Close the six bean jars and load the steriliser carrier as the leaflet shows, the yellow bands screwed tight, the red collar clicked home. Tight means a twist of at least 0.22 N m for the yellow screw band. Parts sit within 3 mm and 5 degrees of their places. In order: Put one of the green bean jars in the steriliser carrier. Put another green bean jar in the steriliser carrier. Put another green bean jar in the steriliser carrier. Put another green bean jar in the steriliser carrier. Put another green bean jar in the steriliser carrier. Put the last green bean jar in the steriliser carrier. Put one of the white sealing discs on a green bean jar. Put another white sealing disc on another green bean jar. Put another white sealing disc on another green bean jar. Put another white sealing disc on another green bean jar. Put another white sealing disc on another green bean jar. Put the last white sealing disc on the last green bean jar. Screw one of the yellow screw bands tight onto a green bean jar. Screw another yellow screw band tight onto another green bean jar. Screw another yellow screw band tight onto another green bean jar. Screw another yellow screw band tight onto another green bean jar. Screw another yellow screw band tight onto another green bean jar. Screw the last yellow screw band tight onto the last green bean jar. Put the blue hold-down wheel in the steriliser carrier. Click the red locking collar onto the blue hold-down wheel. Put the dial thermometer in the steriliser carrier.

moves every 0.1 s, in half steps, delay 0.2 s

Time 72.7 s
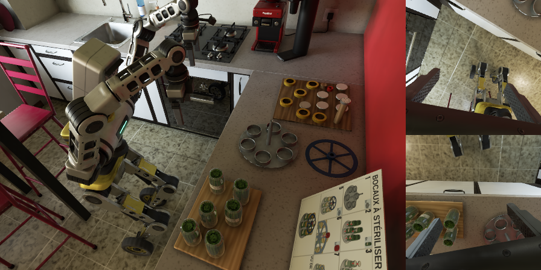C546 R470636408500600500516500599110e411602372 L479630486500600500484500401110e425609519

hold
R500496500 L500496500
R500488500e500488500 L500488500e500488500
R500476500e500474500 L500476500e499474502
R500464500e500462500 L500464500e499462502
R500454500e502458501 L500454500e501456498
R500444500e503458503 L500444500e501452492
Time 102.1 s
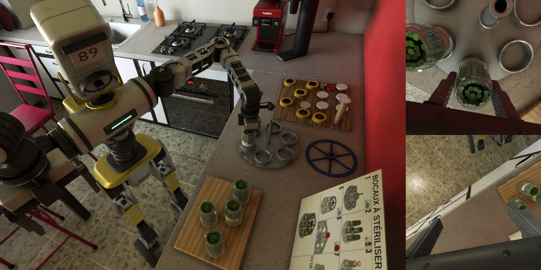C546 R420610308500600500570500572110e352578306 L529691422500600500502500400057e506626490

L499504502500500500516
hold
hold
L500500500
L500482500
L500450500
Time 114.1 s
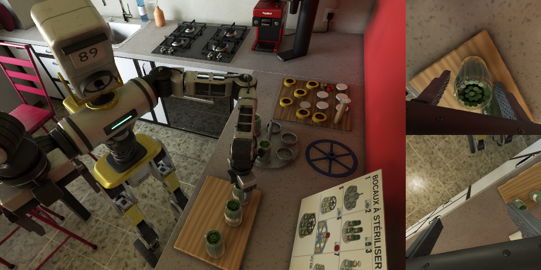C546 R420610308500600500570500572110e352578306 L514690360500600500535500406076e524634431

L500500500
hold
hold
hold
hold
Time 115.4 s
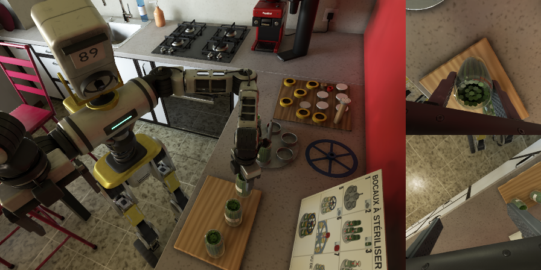C546 R420610308500600500570500572110e352578306 L521677368500600500534500406057e525629440

L562436570500504500500
L564440571500504500500e491474555
L569458575500504500500e489478554
L572476578500504500500
L574490584500504500500
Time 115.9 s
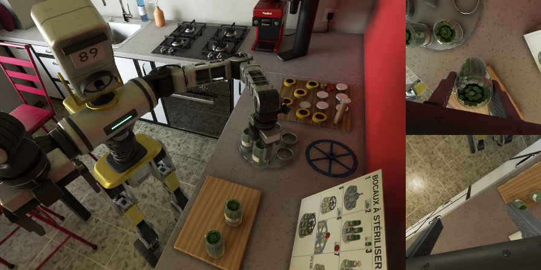C546 R420610308500600500570500572110e352579306 L538662387500600499530500405057e523623456

L576496584501504498500
L576498584501504498500
L575498582500506500500
L577498583
L575498582501504498500
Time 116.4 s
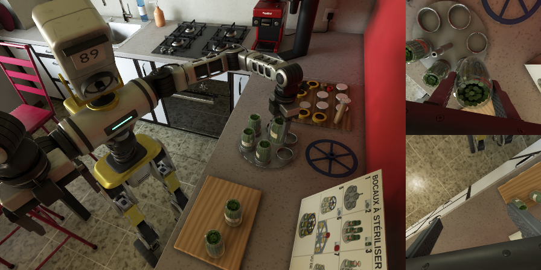C546 R420610308500600500570500572110e352579306 L556661407500600499527499404057e519623468

L564498571501504498500e496492509
L549498556501504498500
L529498531
L509500510
hold
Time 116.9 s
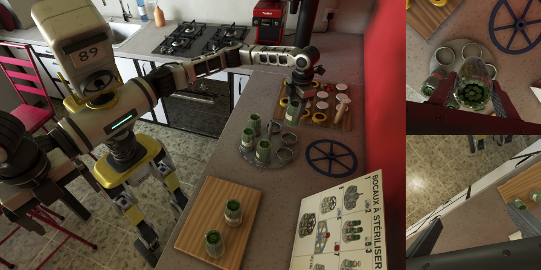C546 R420610308500600500570500572110e352578306 L573661426500600499523499403057e518623470

hold
hold
hold
L501524498
L499552497
L501576498
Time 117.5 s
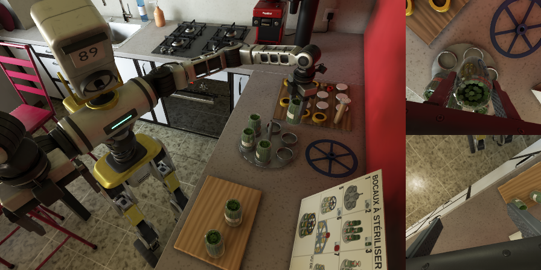C546 R420610308500600500570500572110e352578306 L573661426500600499523499403057e518623470

L500582500
L498576499
L498564499
L500548500
L499538502
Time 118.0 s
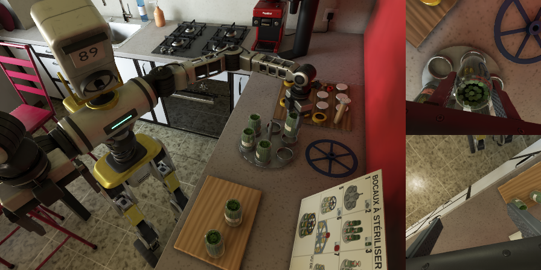C546 R420610308500600500570500572110e352578306 L573683426500600500523500403057e517628472

L500532500
L500528500
L500516500
hold
hold
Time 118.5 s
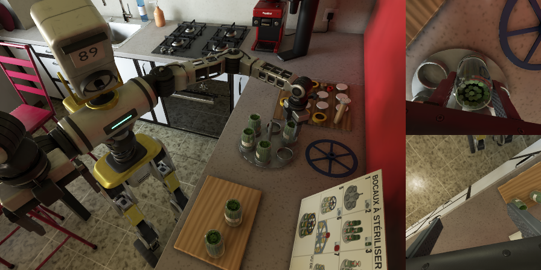C546 R420610308500600500570500572110e352578306 L573691426500600500523500403057e517630472

hold
L500502500500500500516
hold
hold
hold
L500482500
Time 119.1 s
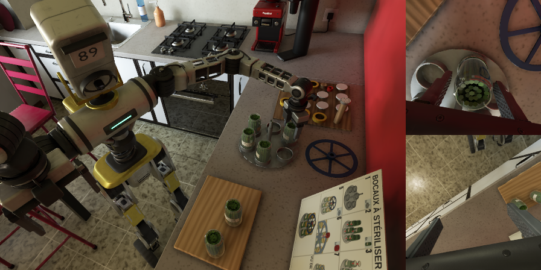C546 R420610308500600500570500572110e352578306 L573691426500600500523500403073e517630471

L500450500
L492424493500504500503
L481416477500512500500e503476499
L464424455501522503500e506480491
L447440433501532503500e510486485
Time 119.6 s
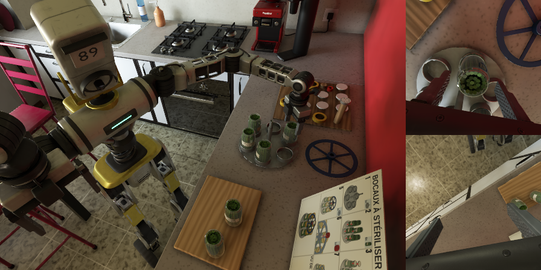C546 R420610308500600500570500572110e352578306 L572678424501600500519500402076e517627472

L437456421500538500500e509490478
L433466415500540500500
L428482415500542500500
L429498413499544502500
L430508411499544502500
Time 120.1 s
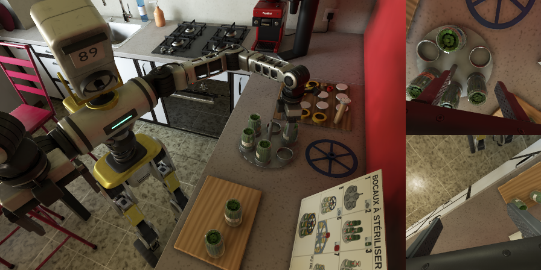C546 R420610308500600500570500572110e352578306 L557667406500600500490500401076e520624466

L428510411500542500500
L428510411500542500500e516500439
L428510411499544502500e513498434
L428510411499544502500e509500428
L427510413500542500500e505502422
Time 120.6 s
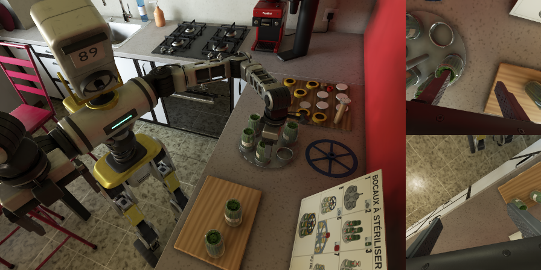C546 R420610308500600500570500572110e352578306 L538669382500600500452500413076e524625450

L427510413500542500500e502502421
L428510411499544502500
L428510411499544502500
L430510411498542499500
L433510419498540499500
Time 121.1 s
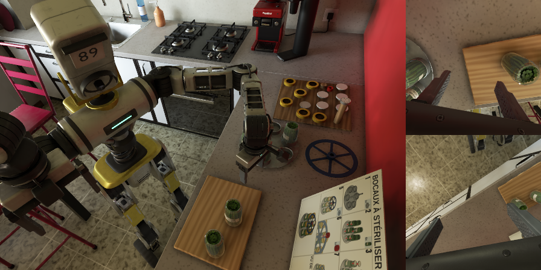C546 R420610308500600500570500572110e352578306 L517671356499600501419500442076e524626427

L443508432498534499500
L463506453500522500500
L483502478500510500500
hold
hold
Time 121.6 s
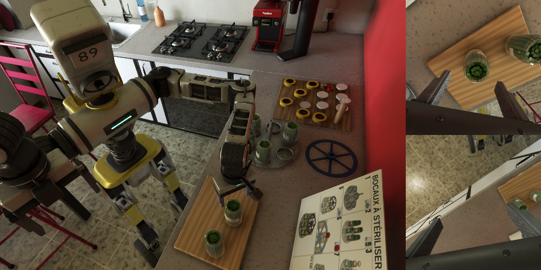C546 R420610308500600500570500572110e352578306 L505673341500600501407500464076e519627411

hold
hold
L500524500
L502548501e501516507
L502564501
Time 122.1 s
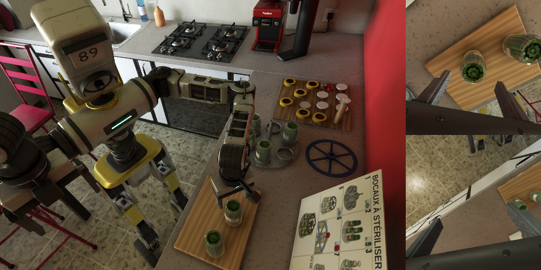C546 R420610308500600500570500572110e352578306 L505674341500600500407500464076e519628412

L500564500
L500552500
L500534500
L500516500
hold
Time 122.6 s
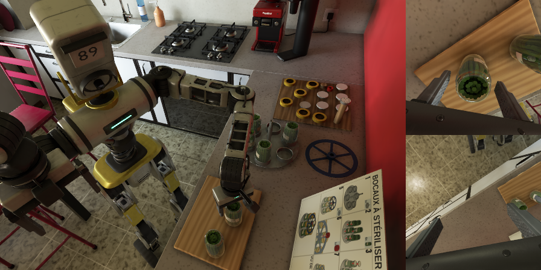C546 R420610308500600500570500572110e351578306 L505689341500600500407500464076e519634412

hold
L500500500500500500468
hold
hold
hold
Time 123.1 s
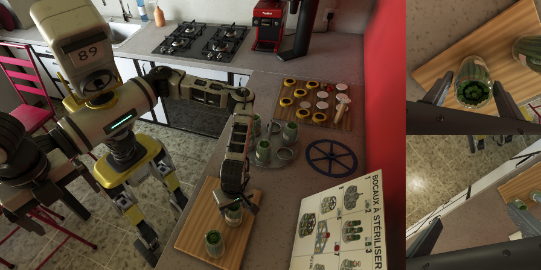C546 R420610308500600500570500572110e351578306 L505690341500600500407500464057e519634412

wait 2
L510476508
L522452522
L540442544497498501500
L556448564500496500500
L568454573500494500500e520474573
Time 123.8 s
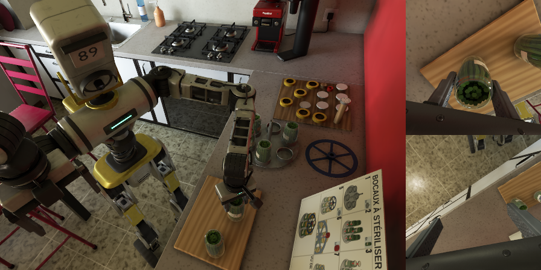C546 R420610308500600500570500572110e351578306 L511681348500600500407500463057e521631418

L568458573e516472573
L567460574500496500500
L567458574500496500500
L569458575500496500500
L567458574500496500500
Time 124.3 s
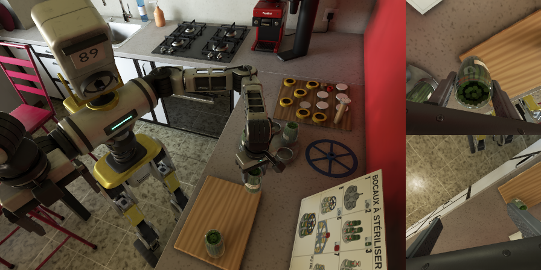C546 R420610308500600500570500572110e352579306 L528671366500600499408499460057e525626438

L567458574503494499500
L570462573501494498500
L571470576500496500500
L572480578500496500500e491490548
L572490578500494500500e492494542
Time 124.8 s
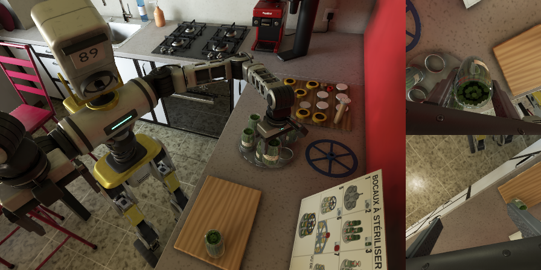C546 R420610308500600500570500572110e352579306 L548661388499600500410499456057e524623453

L570496578e489496539
L559500567501496498500
L548496552501496498500
L527496528
hold
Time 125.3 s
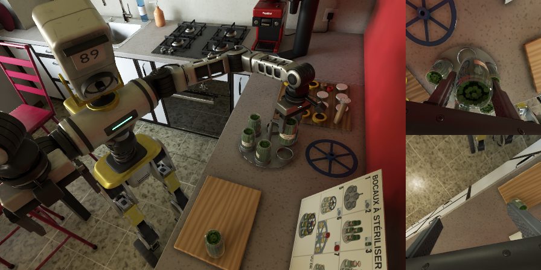C546 R420610308500600500570500572110e352579306 L564661405500600500412500452057e521622461

hold
L498498499
L498502499
L498524499
L498550499
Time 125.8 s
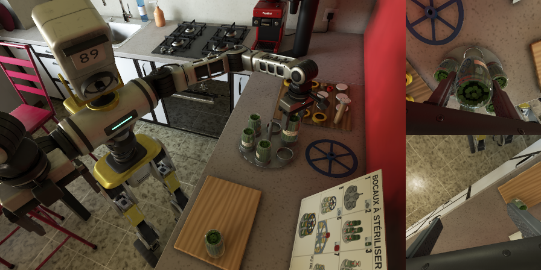C546 R420610308500600500570500572110e352579306 L564661406500600500412500452057e521622462

L497574501
L497584501
L498578499
L500562500
L500548500
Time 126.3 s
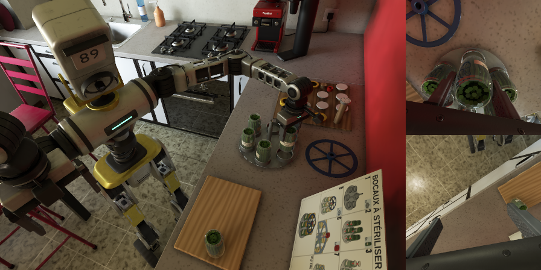C546 R420610308500600500570500572110e352579306 L563680406500600500412500452057e521628464

L500538500
L500532500e501502496
L498528499
L498516499
hold
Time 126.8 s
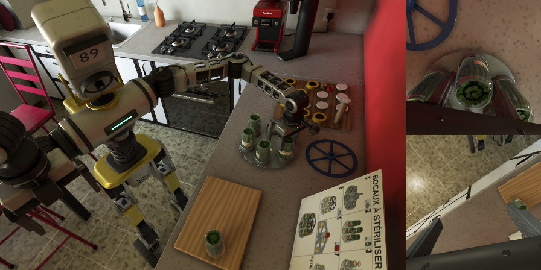C546 R420610308500600500570500572110e352578306 L564690406500600500412500452057e521630464

hold
L500502500500500500515
hold
hold
hold
L500494500
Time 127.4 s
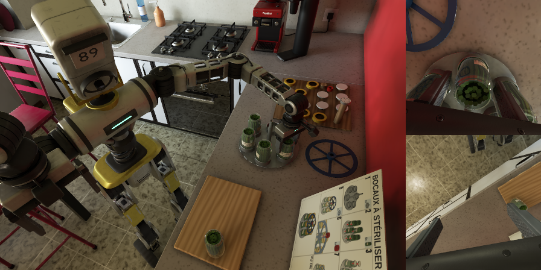C546 R420610308500600500570500572110e352578306 L563691405500600500412500452072e521631463

L500468500
L499438497500500500504
L489428489
L477436476
L459460451
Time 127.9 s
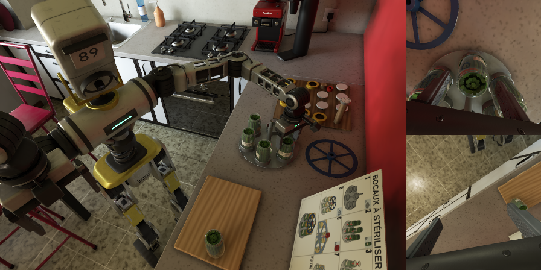C546 R420610308500600500570500572110e352578306 L563681405500600500412500452076e521628464

L442484429
L431496419499498502500e513494458
L428498415
L428496417
L428498417
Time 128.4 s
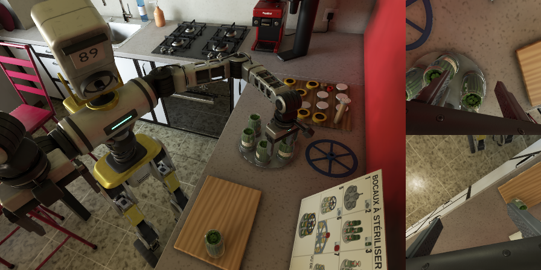C546 R420610308500600500570500572110e352579306 L548675387500600500413500451076e523626455

L428498417500498500500
L428498415
L428496415
L430496418
L430498418e490492416
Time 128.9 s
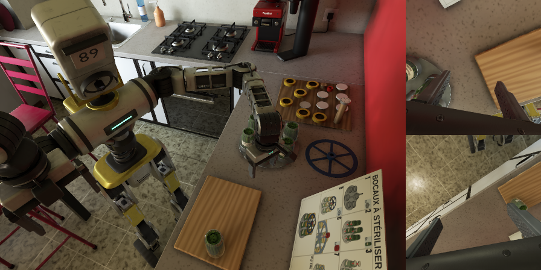C546 R420610308500600500570500572110e352579306 L529675364500600500413500451076e525627436

L428498417500498500500
L428496415
L430498416
L430498418
L428498417
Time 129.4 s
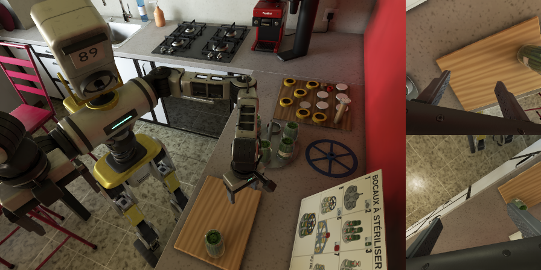C546 R420610308500600500570500572110e352578306 L510674342500600500414500450076e520626413

L428496417500498500500e452492416
L431496419e446490420
L440498429e446494431
L453498445e454498447
L473498470e474496474
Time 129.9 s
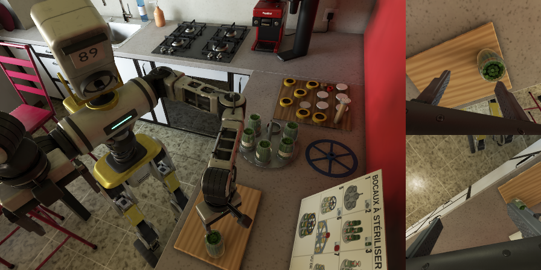C546 R420610308500600500570500572110e352578306 L490673319500600501414500449076e507625391

L491500490497500501500
hold
hold
L500524500
L500548500
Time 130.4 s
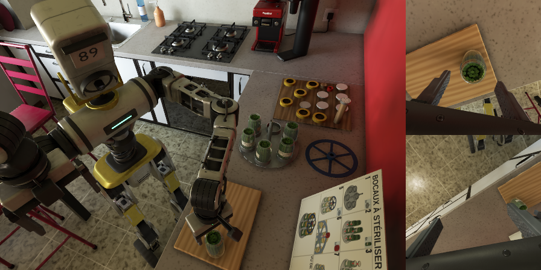C546 R420610308500600500570500572110e352578306 L488673317500600500414500449076e503625387

L502564501
L502564501
L500552500
L500534500
L500516500
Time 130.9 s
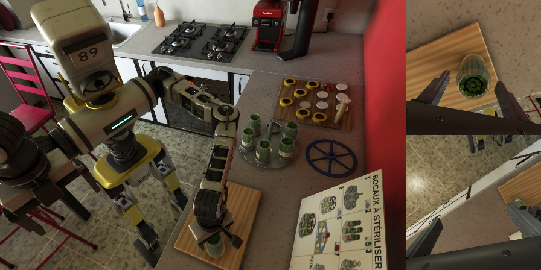C546 R420610308500600500570500572110e352578306 L488688317499600500414499449076e503633388

L500506500
hold
L500500500500500500467
hold
hold
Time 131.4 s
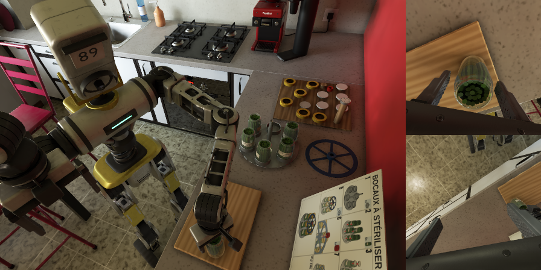C546 R420610308500600500570500572110e352578306 L488690317500600500414499449059e503634388

hold
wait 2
L500486500
L500474500
L500466500
L500468500
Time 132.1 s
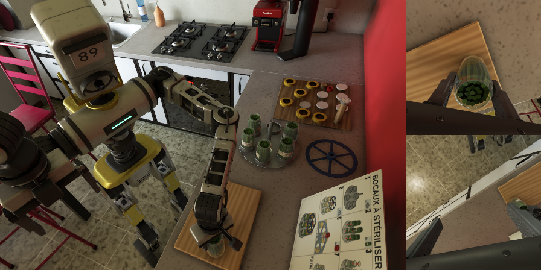C546 R420610308500600500570500572110e352578306 L489687317499600500414500449057e503633388

L500478500
hold
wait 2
B500500498
B500500493
B500500484
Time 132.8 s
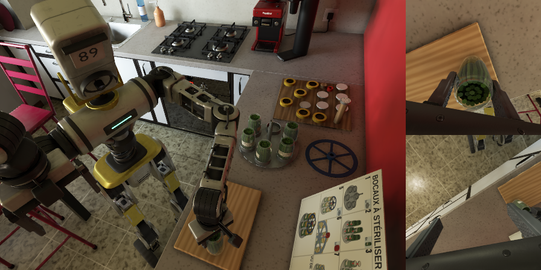C546 R420610308500600500570500572110e351578306 L488683317499600500414499449057e503631388

B500500475
L498498499 B500500466
R498500499 B500500459
L498498499 B500500451
R497500501 L498498499 B500500444
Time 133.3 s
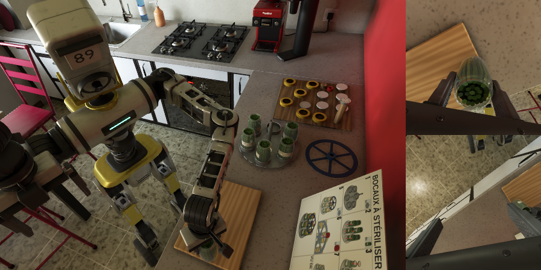C546 R411610307500600500576500565110e341578312 L480683310499600500410499456057e501631378

R497500501 B500500438
L498498499 B500500433
B500500428
B500500423
B500500420
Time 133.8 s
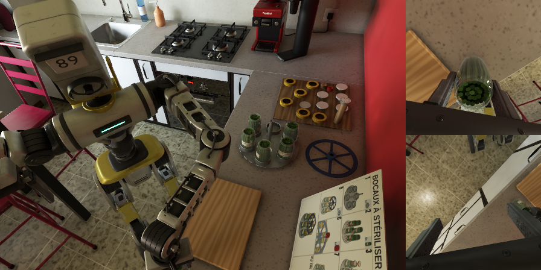C546 R388610308500600500588500547110e320579329 L456683295499600500403499477057e491631355

B500500418
B500500416
B500500415
L497496501 B500500416
R499500502 B500500417
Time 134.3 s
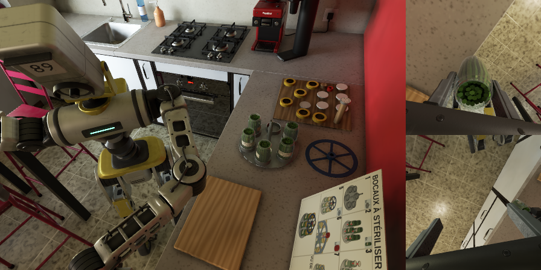C546 R359610316500600500598500519110e300579357 L420684284500600500400500508057e470631331

L500498500 B500500419
B500500423
B500500427
B500500431
B500500436
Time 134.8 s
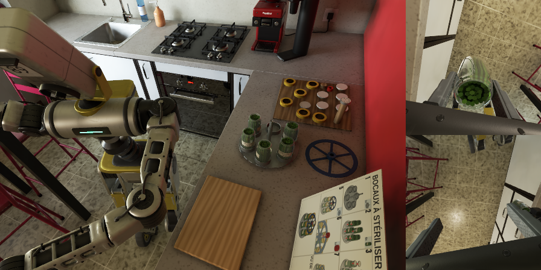C546 R333610334500600500599500489110e289579389 L382683285500600500407500537057e445631315

B500500443
B500500450
L503496499 B500500457
R501498498 B500500464
B500500472
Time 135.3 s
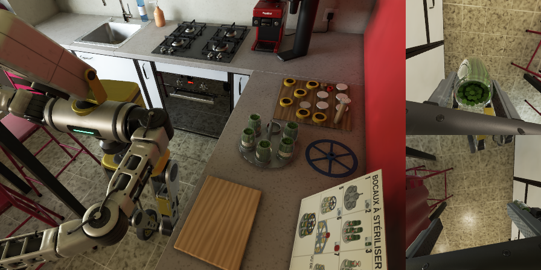C546 R319610350500600500595500468110e288579413 L356684292500600500417500556057e425631308

R503500499 L502498501 B500500481
B500500490
L503498499 B498500497
B492500500
B484500501
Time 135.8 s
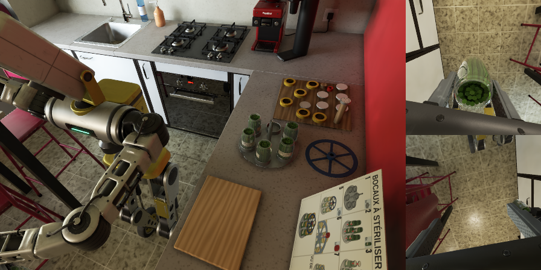C546 R315610357500600500592500460110e288578420 L347683296500600500422500562057e419631307

B475500500
B466500500
B459500500
B452500500
B446500500
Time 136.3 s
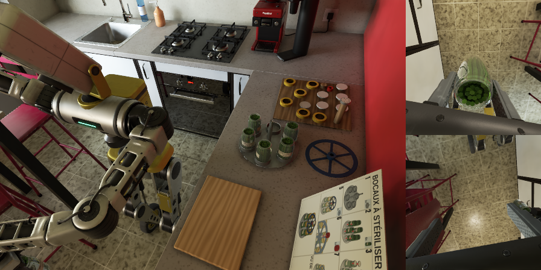C546 R321610370500600500592500461110e294578433 L354683309500600501421499562057e425631320

B440500500
B436500500
B432500500
B430500500
B428500500
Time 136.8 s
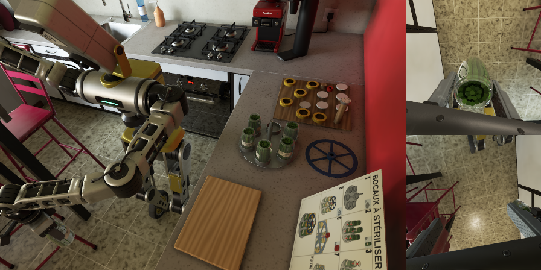C546 R332610396500600500592500461110e307578462 L365683335500600500421499562057e438631350

R500500500 B428500500
L500498500 B429500500
B431500500
B433500500
B437500500
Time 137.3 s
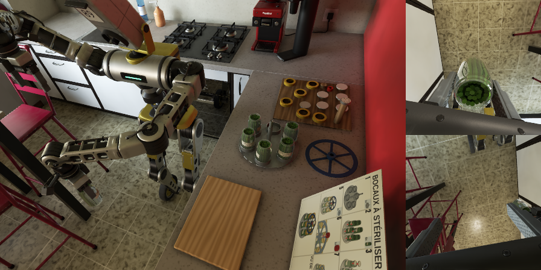C546 R348610434500600500592500461110e322578497 L381683373500600500421500562057e453631385

B442500500
B447500500
B454500500
B461500500
B469500500
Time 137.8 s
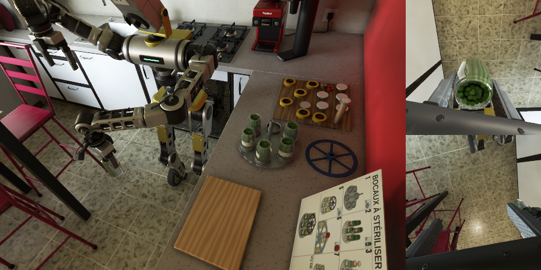C546 R360610462500600500592500461110e334578525 L393683401500600500421500562057e465631412

B477500500
B486500500
hold
B499500506
B500500518
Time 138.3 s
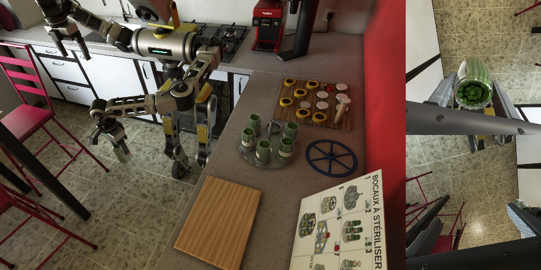C546 R365610472500600500592500461110e338578535 L397683411500600500421500562057e469631422

B500500532
B500500543
R503500499 L503498499 B500500554
R501500498 B500500563
L503498499500498500500 B499500570
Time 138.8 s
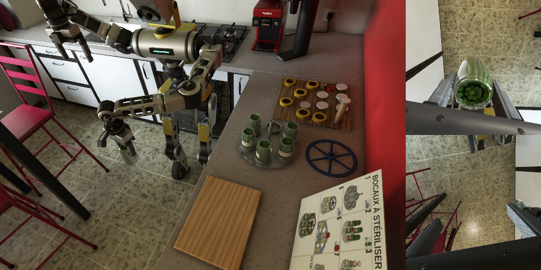C546 R370610463500600500595500470110e337578520 L409683406500600500416500554057e481631425

R503498499 Le498492499 B499500575
L502498501 B500500578
B500500578
R500502500 B500500576
B500500572
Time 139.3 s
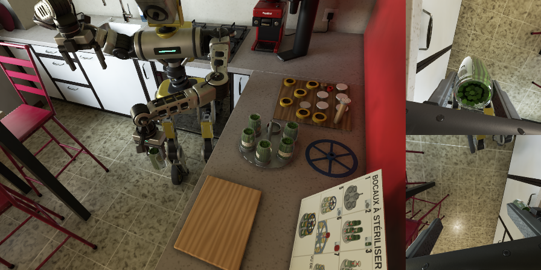C546 R390610443500600500600500497110e343578489 L443683399500600500404500528057e508630437

B500500565
B500500557
R497500501 B500500547
B500500536
L497498501 B500500523
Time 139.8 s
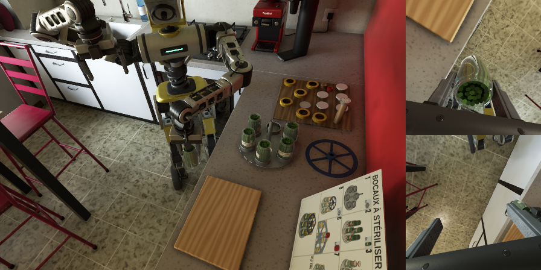C546 R411610431500600500598500521110e354578465 L473684400499600500400499504057e526630452

B500500510
R497500501 L496498500
hold
hold
L500496500500502500500
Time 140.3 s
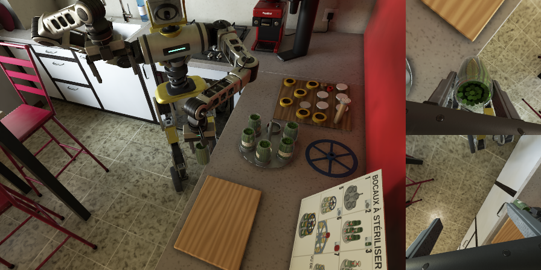C546 R416610428500600500596500527110e356578461 L480684402500600500400500499057e529630455

hold
hold
L500498500
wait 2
L510482530
L524466559
